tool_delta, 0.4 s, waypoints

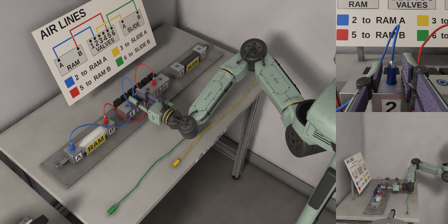R -117 976 1013, -77 1 63, 63 0 77, 28. Base. Camera 1879, 0 72 69, 100 0 0

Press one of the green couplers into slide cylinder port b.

R536549434551507500500 B500500500
